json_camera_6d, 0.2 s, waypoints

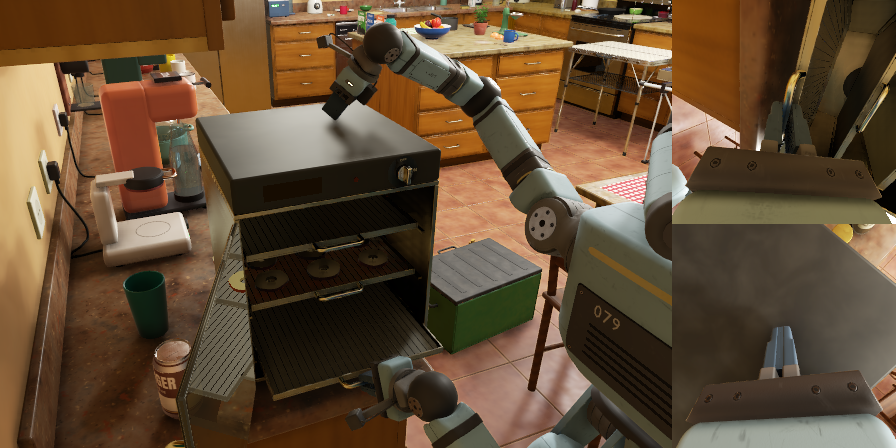R -7 -240 1134, -56 63 54, 32 -44 84, 0. L 65 286 988, -49 11 87, -20 -98 1, 9. Camera 1798, -1 -89 -46
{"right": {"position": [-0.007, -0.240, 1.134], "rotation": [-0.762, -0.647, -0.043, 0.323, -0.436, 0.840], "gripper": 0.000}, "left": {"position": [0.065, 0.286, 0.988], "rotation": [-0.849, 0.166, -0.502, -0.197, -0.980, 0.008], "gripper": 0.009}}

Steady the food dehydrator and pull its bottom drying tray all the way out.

{"right": {"position": [-0.007, -0.232, 1.139], "rotation": [-0.771, -0.635, -0.036, 0.321, -0.438, 0.840], "gripper": 0.000}, "left": {"position": [0.091, 0.317, 0.927], "rotation": [-0.851, 0.147, -0.505, -0.182, -0.983, 0.020], "gripper": 0.000}}
